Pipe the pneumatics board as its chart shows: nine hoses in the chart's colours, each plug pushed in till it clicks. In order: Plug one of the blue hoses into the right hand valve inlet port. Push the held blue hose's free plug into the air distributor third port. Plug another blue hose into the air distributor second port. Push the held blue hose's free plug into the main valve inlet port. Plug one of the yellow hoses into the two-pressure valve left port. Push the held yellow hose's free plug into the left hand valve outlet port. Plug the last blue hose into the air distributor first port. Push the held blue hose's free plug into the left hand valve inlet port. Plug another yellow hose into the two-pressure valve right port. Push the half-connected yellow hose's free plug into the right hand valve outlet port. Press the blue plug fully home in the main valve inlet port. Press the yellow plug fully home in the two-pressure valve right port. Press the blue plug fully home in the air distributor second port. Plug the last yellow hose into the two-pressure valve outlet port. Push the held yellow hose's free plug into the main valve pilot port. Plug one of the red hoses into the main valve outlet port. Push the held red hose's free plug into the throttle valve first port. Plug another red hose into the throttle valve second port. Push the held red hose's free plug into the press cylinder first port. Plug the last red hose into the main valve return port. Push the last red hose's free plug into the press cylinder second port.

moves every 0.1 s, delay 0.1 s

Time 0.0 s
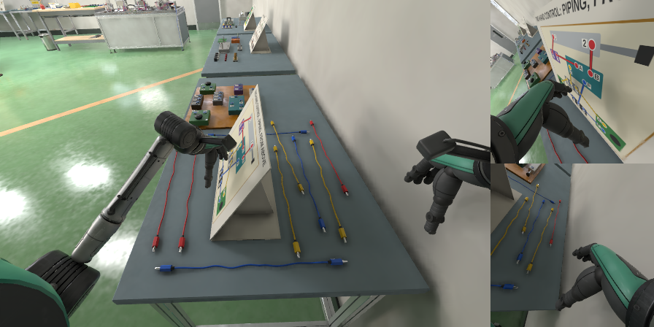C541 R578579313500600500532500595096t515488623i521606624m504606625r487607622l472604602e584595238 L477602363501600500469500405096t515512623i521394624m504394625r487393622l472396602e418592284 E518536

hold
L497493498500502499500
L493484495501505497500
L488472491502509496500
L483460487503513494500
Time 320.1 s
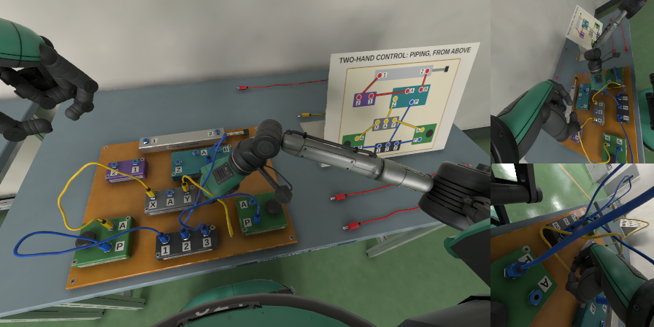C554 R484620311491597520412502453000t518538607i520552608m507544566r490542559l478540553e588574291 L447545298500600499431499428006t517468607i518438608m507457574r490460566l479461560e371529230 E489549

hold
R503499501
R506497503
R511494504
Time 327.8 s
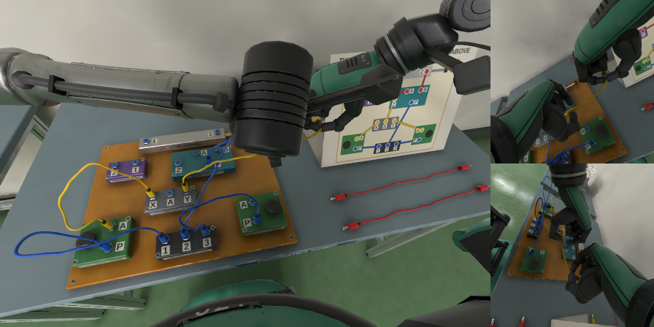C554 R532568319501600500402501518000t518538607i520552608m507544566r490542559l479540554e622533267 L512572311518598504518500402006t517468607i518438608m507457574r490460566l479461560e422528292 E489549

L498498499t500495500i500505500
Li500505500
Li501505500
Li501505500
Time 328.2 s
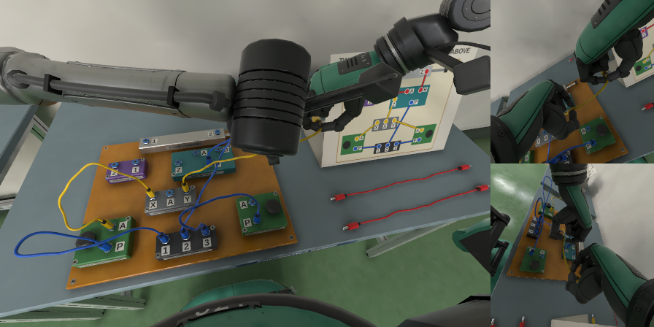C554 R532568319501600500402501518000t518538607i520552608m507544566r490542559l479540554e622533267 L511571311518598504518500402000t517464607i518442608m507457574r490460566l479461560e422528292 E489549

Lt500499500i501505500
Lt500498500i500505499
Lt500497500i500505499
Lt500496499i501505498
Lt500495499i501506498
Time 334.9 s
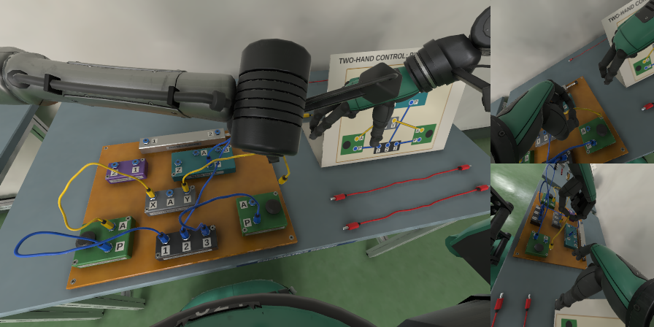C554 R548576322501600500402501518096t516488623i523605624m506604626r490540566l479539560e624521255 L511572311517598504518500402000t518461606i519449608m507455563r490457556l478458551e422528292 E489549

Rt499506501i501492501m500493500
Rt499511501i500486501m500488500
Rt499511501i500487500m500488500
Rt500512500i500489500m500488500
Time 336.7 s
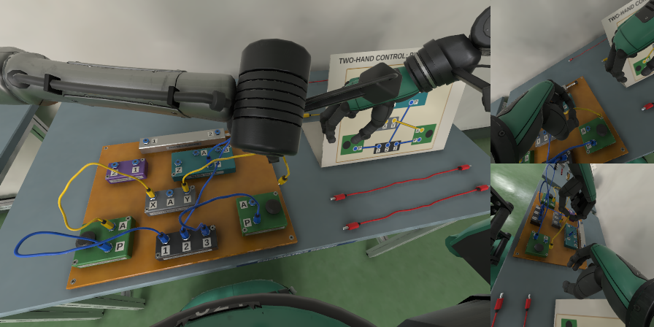C554 R548576322501600500402501518031t515523625i524569625m506570625r490540566l478539560e624521255 L511572311517598504518500402000t518461606i519449608m507455563r490457556l478458551e422528292 E489549

R498500500
R490500501497501501500 L498499500
R480501502494502502500 L496499500499500501500
R467502505491502502500 L494500500499500503500
R456503506489503503500 L491499500499500504500
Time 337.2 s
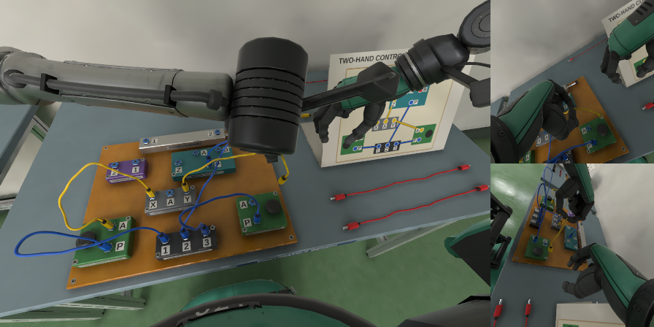C554 R544576323499600496402500520031t515523625i524569625m506570625r490540566l478539560e624526260 L510571311517599503518500402000t518461606i519449608m507455563r490457556l478458551e421528292 E489549

R451503506487504504500e477548546 L488499501499500505500
R452503506487504504500 L485499500499500506500
R455507504489504503500 L484499499499500506500e494492497
R461513501491503502500 L485499500499500506500
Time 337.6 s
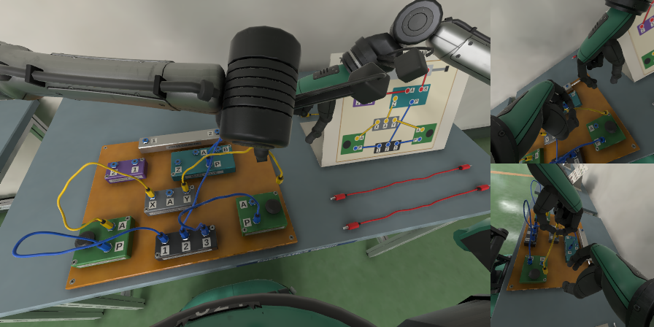C554 R524577324494597477403499525031t515523625i524569625m506570625r490540566l478539560e615546279 L505571310509600502518500402000t518461606i519449608m507455563r490457556l478458551e419526291 E489549

R473524496495501501500 L488500500499500506500
R486535492 L491500500499500505500
R494533491500500500500 L494499499e498494498
R497524492 L496499499500500502500e498491498
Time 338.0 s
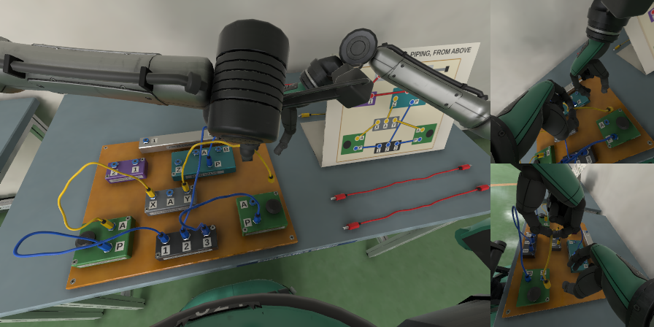C554 R511587323492595469404500527031t515523625i524569625m506570625r490540566l478539560e607555286 L500571311501600500518500402000t518461606i519449608m507455563r490457556l478458551e418524290 E489549

R498513495 Le500493499
L499500500
R500500500500499500500
hold
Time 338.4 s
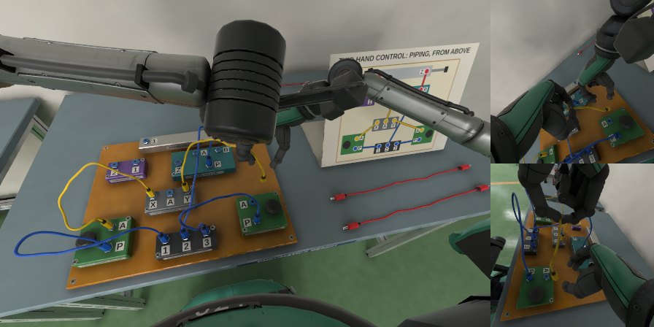C554 R510594321492595469404500527031t515523625i524569625m506570625r490540566l478539560e607557285 L498571311499600501518501402000t518461606i519449608m507455563r490457556l478458551e417521290 E489549

hold
hold
hold
hold
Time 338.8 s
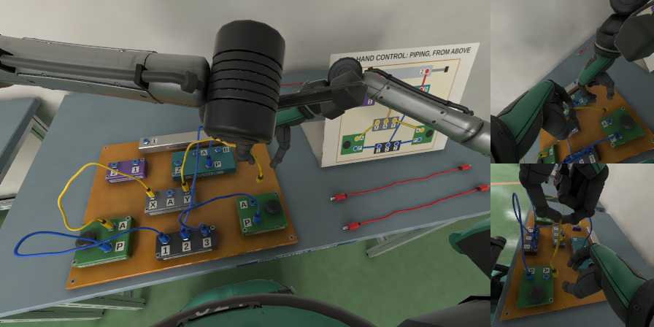C554 R510594321492595469404500526031t515523625i524569625m506570625r490540566l478539560e607557285 L498571311499600500518501402000t518461606i519449608m507455563r490457556l478458551e417521290 E489549

hold
hold
hold
hold
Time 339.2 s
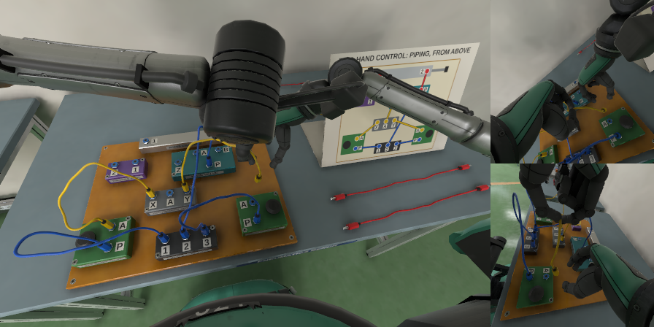C554 R510594321492595469404500526031t515523625i524569625m506570625r490540566l478539560e607557285 L498571311499600500518501402000t518461606i519449608m507455563r490457556l478458551e417521290 E489549

hold
hold
R499501498504500500500
R498502495508500500500
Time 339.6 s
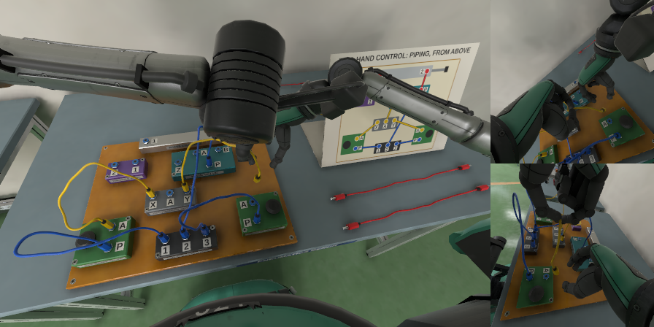C554 R510594321492595469404500526031t515523625i524569625m506570625r490540566l478539560e607557285 L498571311499600500518501402000t518461606i519449608m507455563r490457556l478458551e417521290 E489549

R498502491512499500500
R497502489514499500500
R496504487511499500500
R496505485506499500500
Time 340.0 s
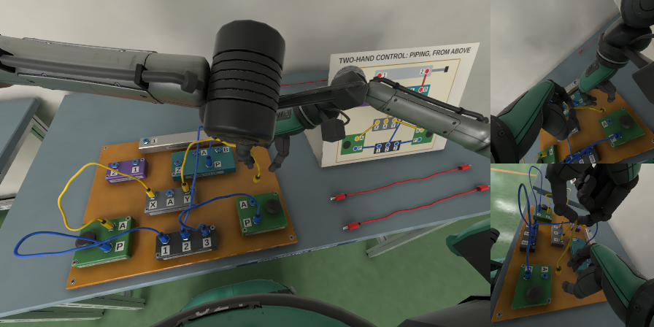C554 R509595318492598485403496525031t515523625i524569625m506570625r490540566l478539560e610555282 L498571311499600500518501402000t518461606i519449608m507455563r490457556l478458551e417521290 E489549

R496505487503499500500
R497505490
hold
R500500498
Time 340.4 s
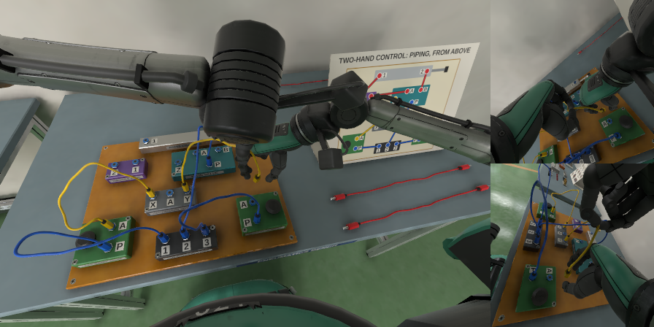C554 R507597313492599491403494524031t515523625i524569625m506570625r490540566l478539560e612554279 L498571311499600500518501402000t518461606i519449608m507455563r490457556l478458551e417521290 E489549

hold
R500500500
hold
hold
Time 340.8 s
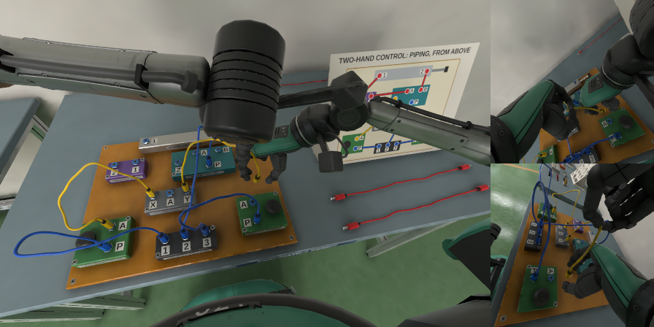C554 R507597313492599491403494524031t515523625i524569625m506570625r490540566l478539560e612554279 L498571311499600500518501402000t518461606i519449608m507455563r490457556l478458551e417521290 E489549

R498500499501500504500t500503499
R497500498502500506500t500507499i500496500m500496500
R499499499502500504500t500506500
Rm500496500
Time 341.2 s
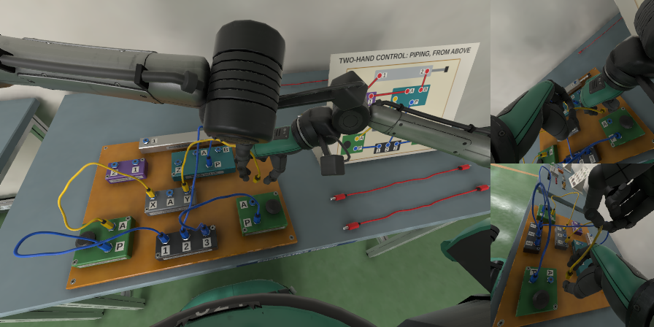C554 R507597313487599492403490524028t515526624i524569625m506569625r490540566l478539560e613554278 L498571311499600500518501402000t518461606i519449608m507455563r490457556l478458551e417521290 E489549

Rt500503500i500496500m500496500
Rt500504500m500496501
Rt500505500i500496501m500496501
R500500499i500496500m500495500
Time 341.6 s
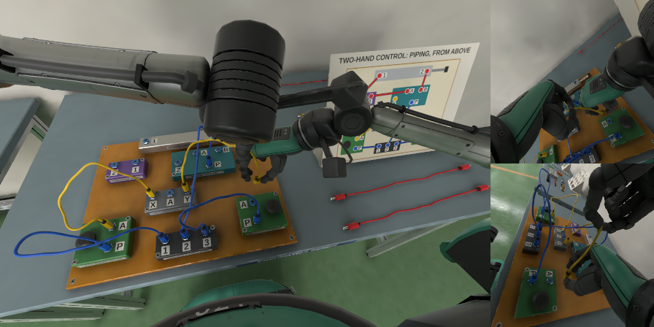C554 R506597313486599493404488524018t515531624i524564625m506563625r490540566l478539560e614554277 L498571311499600500518501402000t518461606i519449608m507455563r490457556l478458551e417521290 E489549

Rt500505500i500495500m500494500
Rt499505500i500494500m500494500
Rt500501500i500499500m500495500
R498500499498500500500m500494499 L498500499
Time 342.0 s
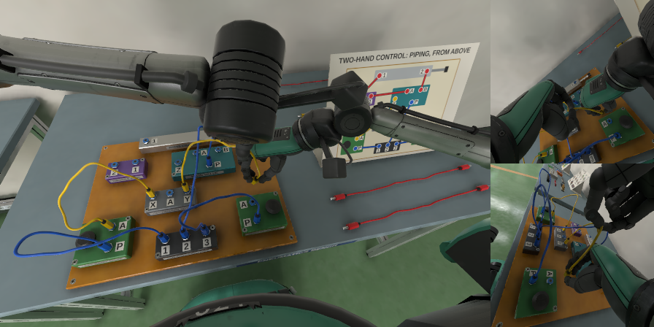C554 R506597312486599493404488524008t515536625i524560626m506557626r490540566l478539560e614554277 L498571311499600500518501402000t518461606i519449608m507455563r490457556l478458551e417521290 E489549

R495501498496501500500t501505499i499496499m500498499 L494502497500499500500
R494502495493504499500t501512496i499492498m500497498r500500498l501500499 L492504494500498500500
R496503492489506499500t501516495i499491498m500497498r500500497l501500497 L493506492e497498498
R499508492487506499500t501514495 L497511491500499500500e499494499
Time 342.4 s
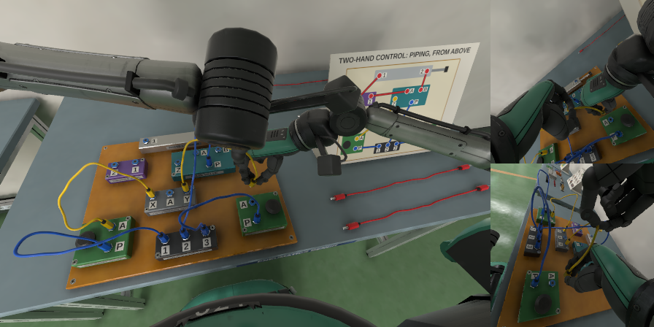C554 R505598311487598487404490527005t515536625i524559626m506553625r490540566l479539559e612555279 L496572309500600500519501402000t518461606i519449608m507455563r490457556l478458551e415522289 E489549

R502515495487505499500t503512496i498490497r500500497l501500497 L500518494500498500500e503496501
R503519499490504499500i497489496r500500497l501500498 L501521498e505502502
R502518501494503499500t504510497m500498499l500500498 L499520501499499500500e501506501
R501512501497502499500r500500497l500500498 L498514501
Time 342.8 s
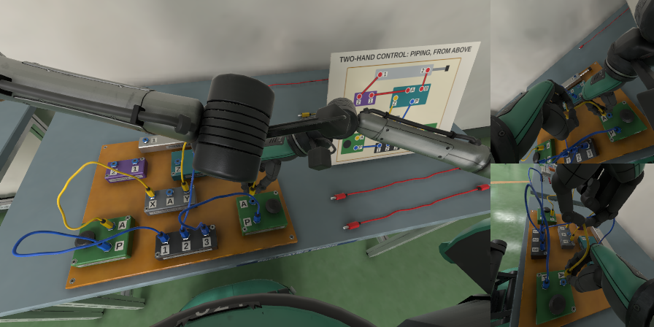C554 R505603308486595470406498535001t513540624i525559627m506551624r490540562l479539556e611558279 L495579307499600501521501402000t518461606i519449608m507455563r490457556l478458551e416521289 E489549

R500506500 L498507501500499500500
Rt505512496i498489496r500501497l500501498
R500499500500500500500
hold
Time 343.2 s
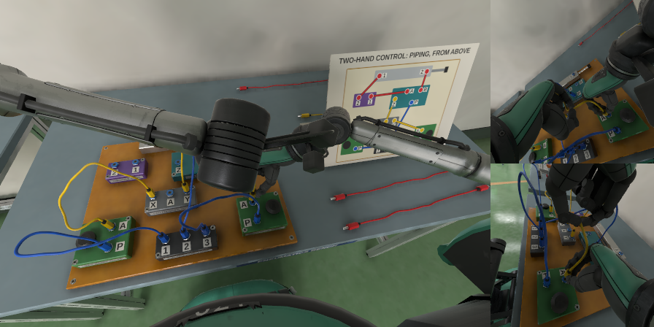C554 R505607308487594468407499537001t513539624i524559626m506551623r490540559l479540554e610559279 L495583308500600500523500403000t518461606i519449608m507455563r490457556l478458551e416523289 E489549

Rr500501498l500501498
R500500500502500498500i497489496m500498499 L500502499
R500500499503500496500t505513496r500501499 L500503499
R500500498502500495500i497488496r499502499 L500503500
